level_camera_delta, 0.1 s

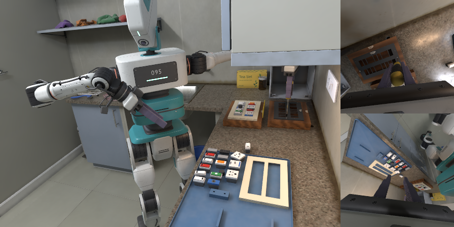R -76 382 827, 64 75 18, -27 0 96, 46. L 577 481 1219, 0 100 1, -56 0 -83, 29. Base. Camera 666, -4 39 92, 99 11 0

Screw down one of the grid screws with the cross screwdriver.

R500500500 L500496500500500500471 B500500500
